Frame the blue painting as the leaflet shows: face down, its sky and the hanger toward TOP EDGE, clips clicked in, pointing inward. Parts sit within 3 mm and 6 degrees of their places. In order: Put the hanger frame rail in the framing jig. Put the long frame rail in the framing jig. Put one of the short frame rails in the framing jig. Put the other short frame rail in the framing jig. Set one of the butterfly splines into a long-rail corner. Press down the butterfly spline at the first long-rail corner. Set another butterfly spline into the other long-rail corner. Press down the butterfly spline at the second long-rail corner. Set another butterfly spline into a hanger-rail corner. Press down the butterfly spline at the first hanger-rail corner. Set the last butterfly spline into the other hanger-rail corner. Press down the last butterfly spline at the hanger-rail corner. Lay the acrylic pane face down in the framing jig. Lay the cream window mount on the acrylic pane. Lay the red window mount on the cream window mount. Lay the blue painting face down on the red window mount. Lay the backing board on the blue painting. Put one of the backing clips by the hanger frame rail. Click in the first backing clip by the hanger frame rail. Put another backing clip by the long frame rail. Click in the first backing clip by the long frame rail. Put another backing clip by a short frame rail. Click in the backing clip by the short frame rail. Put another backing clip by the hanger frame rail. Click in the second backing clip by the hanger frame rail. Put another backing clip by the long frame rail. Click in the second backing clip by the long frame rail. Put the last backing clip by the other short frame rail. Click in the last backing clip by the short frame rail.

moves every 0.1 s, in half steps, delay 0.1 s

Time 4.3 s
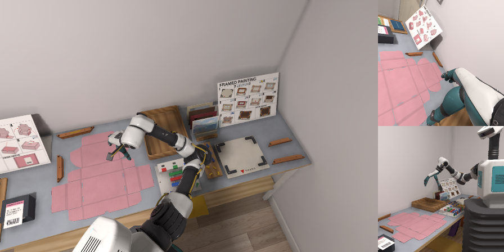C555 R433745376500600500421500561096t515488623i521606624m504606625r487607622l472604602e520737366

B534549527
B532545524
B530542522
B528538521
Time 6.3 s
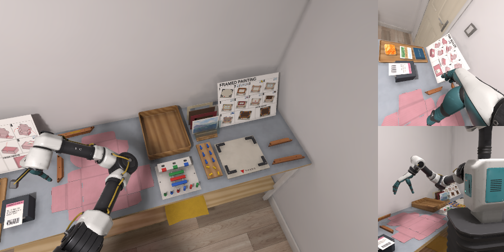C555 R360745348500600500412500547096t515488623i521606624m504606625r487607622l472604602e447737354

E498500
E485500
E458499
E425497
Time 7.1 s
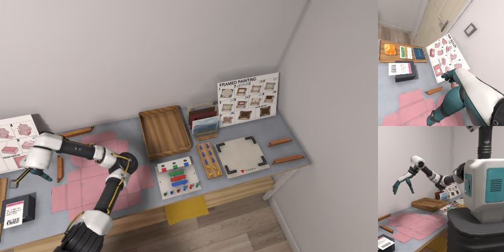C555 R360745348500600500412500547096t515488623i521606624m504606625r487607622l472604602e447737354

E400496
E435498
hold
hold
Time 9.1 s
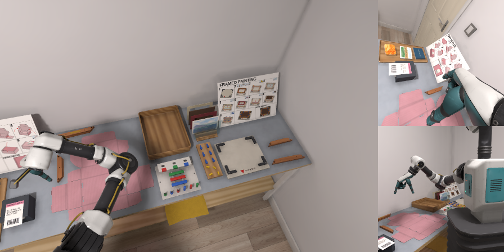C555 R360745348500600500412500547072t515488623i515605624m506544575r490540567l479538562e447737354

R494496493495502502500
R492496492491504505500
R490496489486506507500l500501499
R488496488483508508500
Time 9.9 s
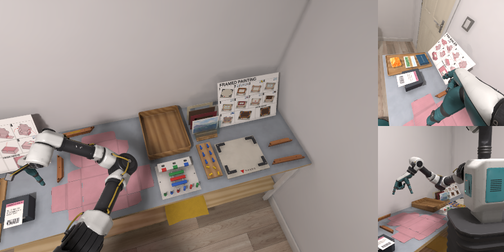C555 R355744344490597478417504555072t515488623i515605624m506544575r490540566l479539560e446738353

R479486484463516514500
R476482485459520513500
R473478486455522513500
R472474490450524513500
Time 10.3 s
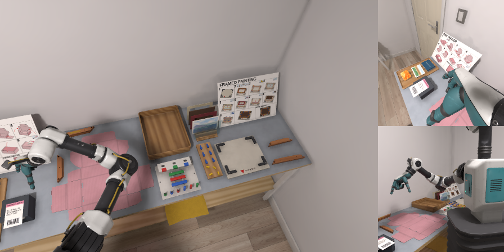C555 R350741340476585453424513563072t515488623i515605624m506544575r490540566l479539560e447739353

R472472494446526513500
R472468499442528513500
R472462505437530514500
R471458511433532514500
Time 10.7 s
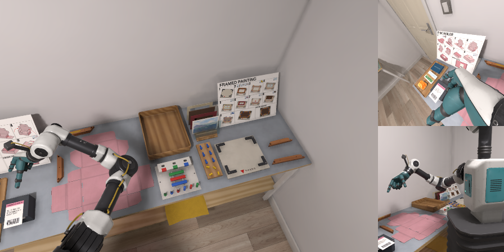C555 R343734339457556430435535568072t515488623i515605624m506544575r490540566l479539560e447741352

R473456521429534512500
R475454533423534510500
R476456544419534510500
R479458556417536509500
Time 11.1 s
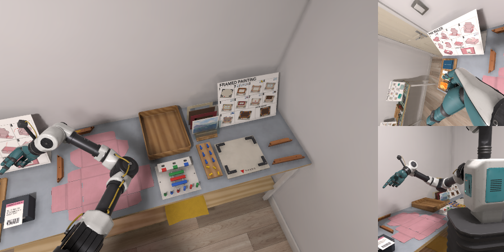C555 R337723345435510425447565554072t515488623i515605624m506544575r490540566l479539560e447743351

R483460569413536508500
R488466582408538510500
R494474593404538510500
R502482604402536509500
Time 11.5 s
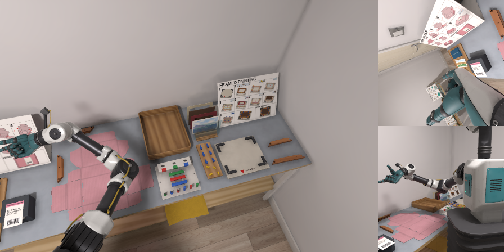C555 R333714363418463456453587515072t515488623i515605624m506544575r490540566l479539560e448745350

R509492613398534512500
R518502622395536515500
R525510625393536518500
R535512627390534526500
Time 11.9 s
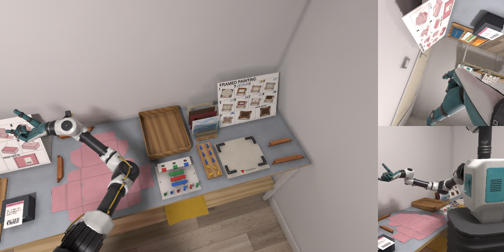C555 R336712392419444517442573463072t515488623i515605624m506544575r490540566l479539560e448747349

R541508623388532536500
R543498611393530544500
R540486592404526549500
R533480574412522551500
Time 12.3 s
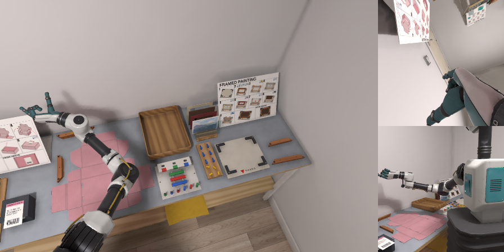C555 R346715421442464574419510442072t515488623i515605624m506544575r490540566l479539560e448750348

R524480559416516550500
R515488544420512548500
R507500534420508543500
R498512523418504542500
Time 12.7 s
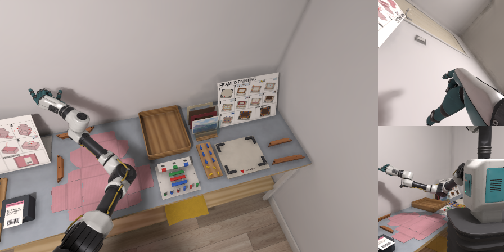C555 R351715435458502591421449465072t515488623i515605624m506544575r490540566l479539560e444751347

R488522512419502539500
R479530502417498533500
R475538491418498527500
R474538484428500519500
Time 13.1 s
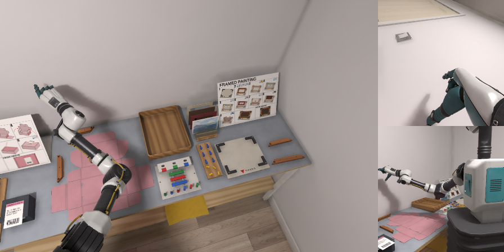C555 R348724437452545575439421508072t515488623i515605624m506544575r490540566l479539560e439752347

R480536485439504508500
R492528492451510498500
R503524499460514491500
R512520503468518488500
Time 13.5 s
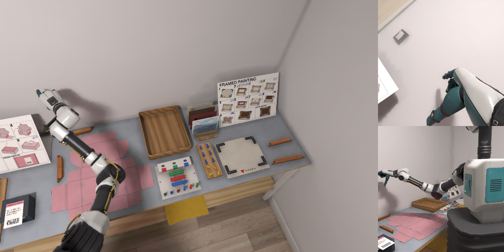C555 R345733435453571552444430545072t515488623i515605624m506544575r490540566l479539560e432753348

R518518504472520485500
R522516501474520484500
R521512496474518484500
R520512494476518485500
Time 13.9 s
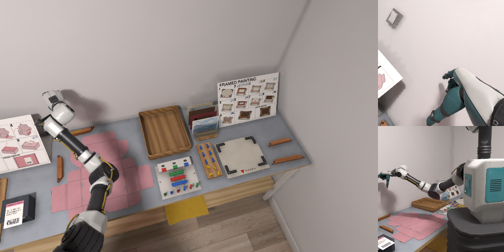C555 R349739435468585541446448566072t515488623i515605624m506544575r490540566l479539560e425751348

R522508490478518486500
R519506487478518486500
R520504485479518488500
R518504484481516489500
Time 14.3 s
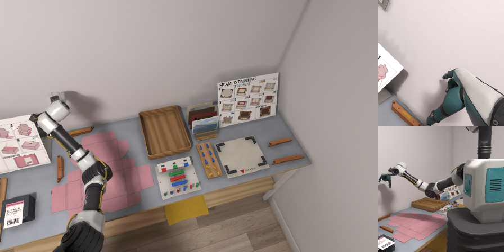C555 R354742434480593530451464579072t515488623i515605624m506544575r490540566l479539560e418749348

R519502482481514489500
R517498481483514490500
R514498482484512491500
R513496482485510494500
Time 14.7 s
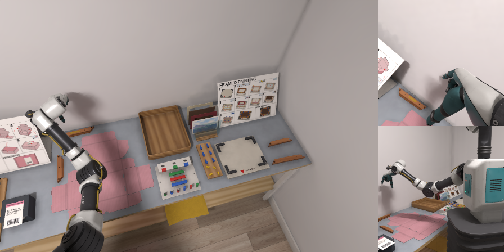C555 R358743430490598517458480589072t515488623i515605624m506544575r490540566l479539560e413747348

R513496482487510494500
R510496483490510493500
R508496486492508494500
R506494487491506496500
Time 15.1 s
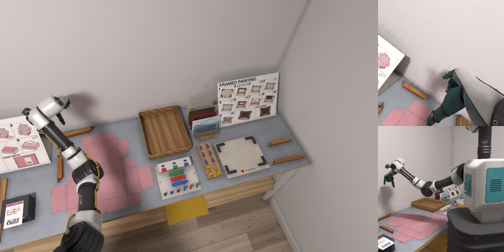C555 R360744426496600508465492593072t515488623i515605624m506544575r490540566l479539560e410745348

R505494489493504497500
R504494491
R505496493498502499500
R504496495
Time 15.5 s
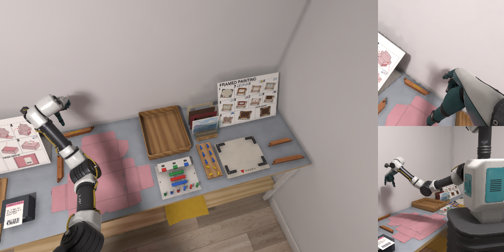C555 R361743424498600504467496594072t515488623i515605624m506544575r490540566l479539560e408744348

hold
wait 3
R500494496
R501492494
hold
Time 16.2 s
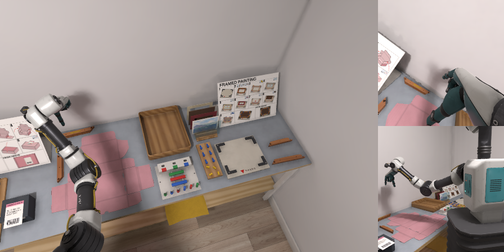C555 R362743424499600503468497595072t515488623i515605624m506544575r490540566l479539560e408744348

hold
hold
R502498496
R502506496e501508503
R502516496e501522503
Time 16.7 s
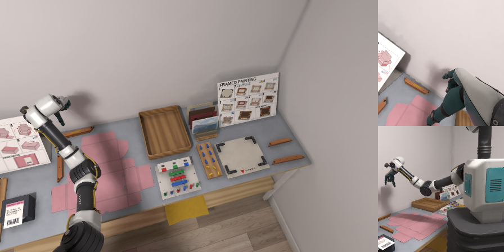C555 R362743424499600503468497595072t515488623i515605624m506544575r490540566l479539560e408744348

R499530497e500534504
R499538497501500498500e502542505
R501546498e507548505
R502548496e508550506
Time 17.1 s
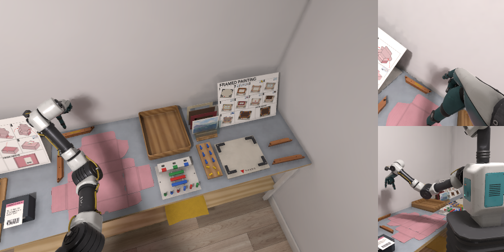C555 R361750424499600503468497595072t515488623i515605624m506544575r490540566l479539560e408751348

R502540496e506546507
R502536496e503542508
R501536498e503542508
R499538497e505544509
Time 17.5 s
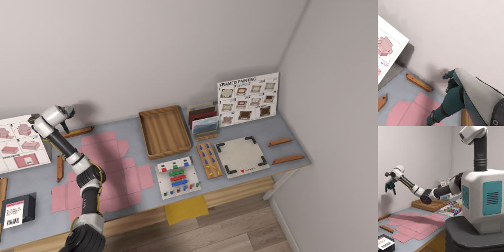C555 R362761424500600503468497595072t515488623i515605624m506544575r490540566l479539560e409762349

R500534496e505542509
R502534496e505540509
R502534496e505540509
R502534496e504540511
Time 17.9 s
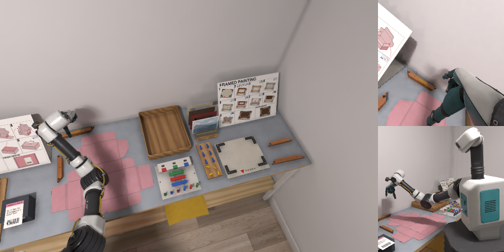C555 R361769424500600503468497595072t515488623i515605624m506544575r490540566l479539560e410772351

R501534498e504542511
R501536498e504542511
R502538496e509544510
R502536496500500500500e509544510
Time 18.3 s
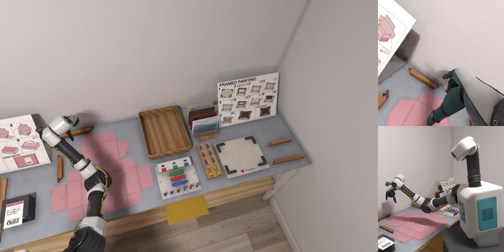C555 R361779424500600503468497595072t515488623i515605624m506544575r490540566l479539560e411781353

R502536496e508542512
R502534496e508540512
R502532496e510540513
R502526496e507538514
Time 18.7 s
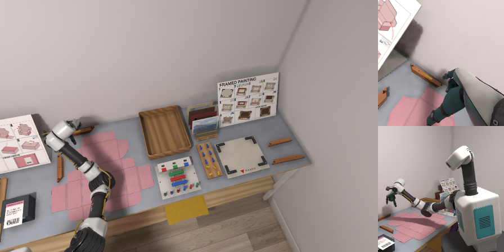C555 R362788424500600503468497595072t515488623i515605624m506544575r490540566l479539560e413791355

R502518496e504534515
R502508496499500502500e504522511
R502496496
R503492497502500501500
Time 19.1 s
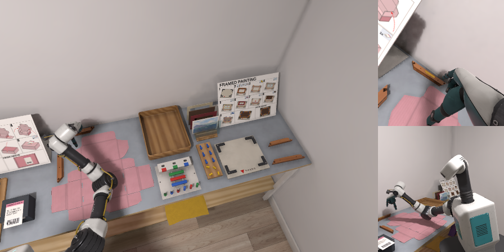C555 R361793424499600503468497595072t515488623i515605624m506544575r490540566l479539560e414798358

hold
hold
hold
R480518526500498500500t500506502i500488502
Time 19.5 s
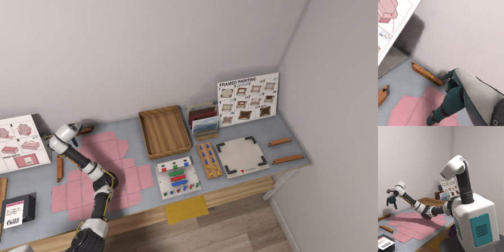C555 R362792424499600504468496595072t515488623i515605624m506544575r490540566l479539560e415798358

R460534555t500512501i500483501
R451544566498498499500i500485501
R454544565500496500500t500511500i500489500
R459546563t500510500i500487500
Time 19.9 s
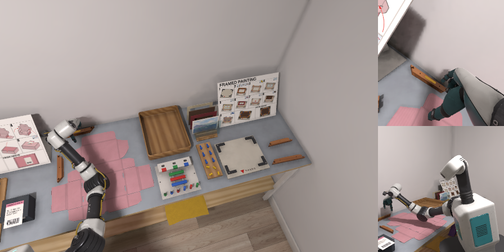C555 R355799433499600502467498594054t515498625i515590625m506544575r490540566l479539560e402797356

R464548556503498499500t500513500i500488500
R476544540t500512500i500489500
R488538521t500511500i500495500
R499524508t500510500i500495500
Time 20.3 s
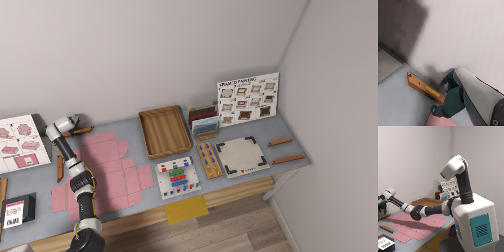C555 R347809446499600502465498594034t515511625i515576625m506544575r490540566l479539560e390790355

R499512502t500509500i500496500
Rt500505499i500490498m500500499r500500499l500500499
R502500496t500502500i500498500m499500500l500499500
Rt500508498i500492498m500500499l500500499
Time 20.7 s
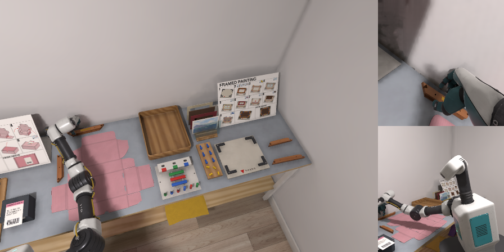C555 R346813447499600503465497594020t515522624i516570625m506544574r490540566l479539559e389790355

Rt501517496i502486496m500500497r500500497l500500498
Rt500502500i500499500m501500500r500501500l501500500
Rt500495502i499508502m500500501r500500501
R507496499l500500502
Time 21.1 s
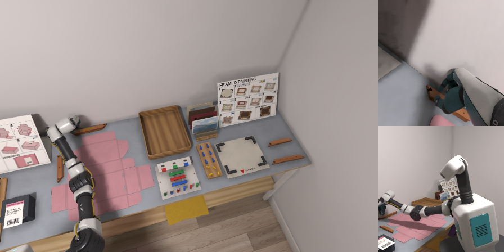C555 R346813447499600503465497594003t516533622i517558622m506544572r490540564l478539558e389791355

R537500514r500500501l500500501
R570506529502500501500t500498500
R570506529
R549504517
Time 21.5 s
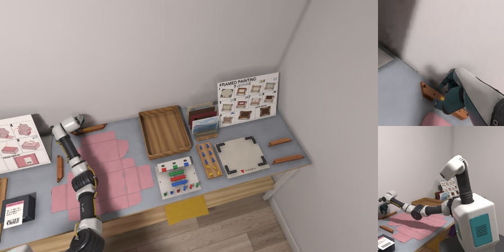C555 R351814450499600503465497594018t515524625i515570625m506544574r490540566l479539560e394791357

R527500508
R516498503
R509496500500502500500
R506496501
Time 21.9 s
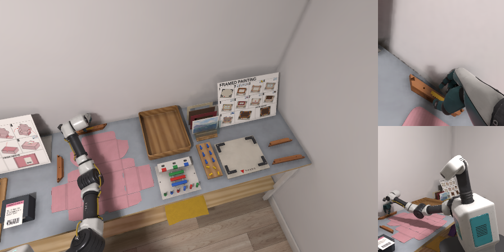C555 R361815454499600504465496593018t515523624i515569625m506544574r490540566l479539560e399790358

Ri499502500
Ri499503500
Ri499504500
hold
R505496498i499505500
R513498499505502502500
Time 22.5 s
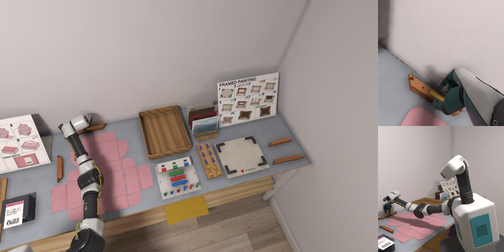C555 R361816455499600504465496594017t515523624i516568625m506544574r490540566l479539560e399790358

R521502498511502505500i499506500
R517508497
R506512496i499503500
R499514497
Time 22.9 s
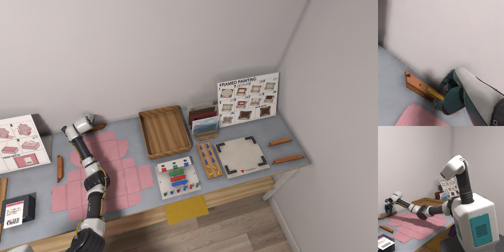C555 R364817455497600509466491593020t515523624i515572625m506544574r490540566l479539560e406795358

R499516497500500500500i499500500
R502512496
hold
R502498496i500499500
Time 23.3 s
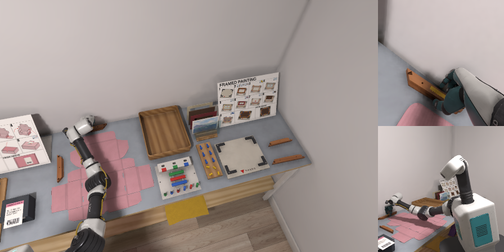C555 R364821455496600509466490594020t515523624i514573625m506544574r490540566l479539560e406797358

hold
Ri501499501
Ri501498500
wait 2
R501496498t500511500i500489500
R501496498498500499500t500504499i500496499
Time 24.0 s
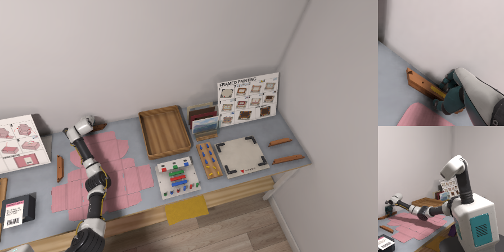C555 R364821455496600509466491594019t515523624i515571625m506544574r490540566l479539560e406797358

R499496497496500498500t500504500i500497500
R499496497496500498500t500502500
Rt501506499i501492499r500500499l500500499
Rt501513496i502485496m500500497r500500497l501500497
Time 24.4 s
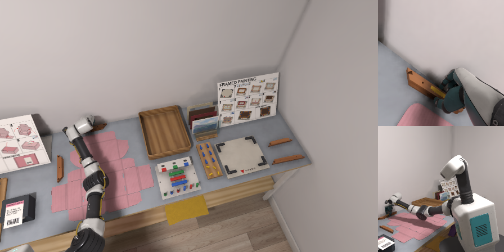C555 R364821456497600507466493594012t515528624i515566625m506544574r490540566l479539560e404795358

Rt501517494i502481494
Rm500500497r500500497
R502490495m500500497r500500497l501500497
R503484493m500500497
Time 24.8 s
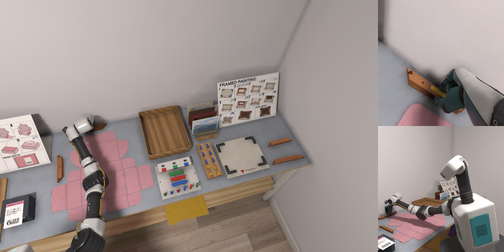C555 R364821456498600506466493594009t515530624i515564625m506544571r490540563l479539557e404795358

R505472489t502516495m500500497r500500497
R505464483m500500497r500500497l500500498
R511452461500496500500
R515444437500492500500m500500497r500501497l500501498
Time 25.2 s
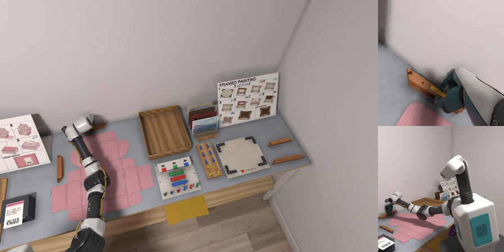C555 R364818455498600506466493594009t515530624i515564625m507544568r490540560l479539555e406795358

R513446427500482500500
R501458428498464499500m500500497l500501499
R491470432497450501500
R485480441497444501500m500501498r499501499l500501499
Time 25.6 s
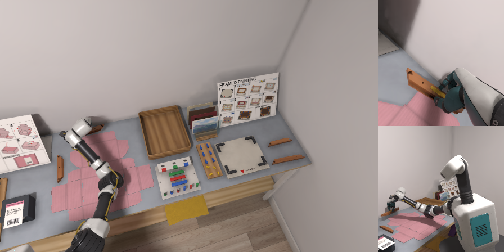C555 R366807440497600507452493588009t515530624i515564625m507544565r490541557l479540552e424797359

R484484447497442501500
R485486450497442501500
R485486450499444502500r500502499l500501499
R484486451499444502500
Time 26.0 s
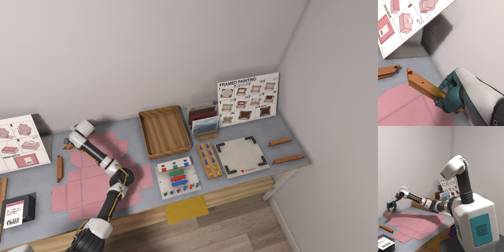C555 R363804429496600504421494560009t515530624i515564625m507545563r490541557l478541551e437789360

R483484449499444502500
R482486446499444502500
R478488436499446502500
R471490417499448502500
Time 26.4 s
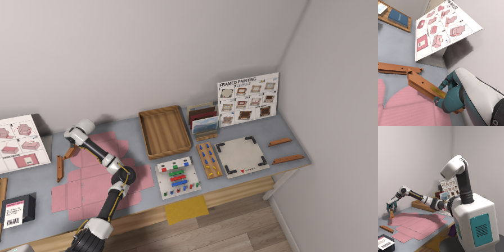C555 R360803419494600502404494528009t515530624i515564625m507545563r490543556l478542551e438786361

R467492402500454500500
R465492392500462500500
R466494399497470501500
R474496421497478501500
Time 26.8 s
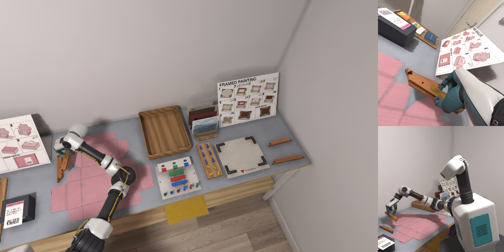C555 R352801398494600500401494489009t515530624i515564625m507545563r490543556l478542551e439786361

R481496448499484502500
R490496469500492500500
R497496483500496500500
R499496493
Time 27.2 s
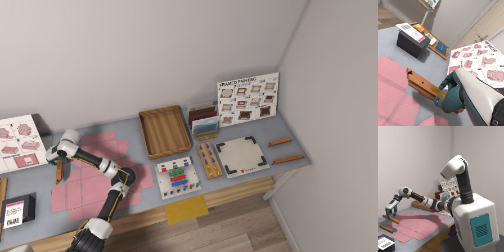C555 R348801386493600498403493477009t515530624i515564625m507545563r490543556l478542551e438788360

R500496496
hold
hold
hold
R501490498
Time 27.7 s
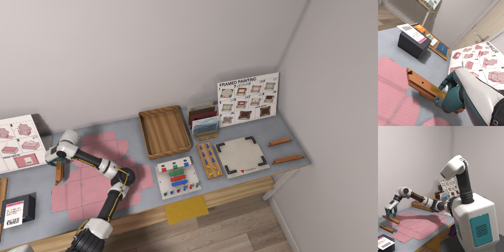C555 R348801385494600498403493476009t515530624i515564625m507545563r490543556l478542551e437789360

R502482496e495494498
R502472496e492488494
R503464497e490482493
R502460496e486480492
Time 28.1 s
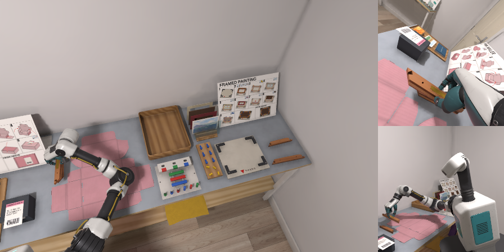C555 R348797385493600498403493476009t515530624i515564625m507545563r490543556l478542551e437787360

R501452498e483474490
R501446498502500501500e483468490
R500444496e480468491
R500448496e482468492
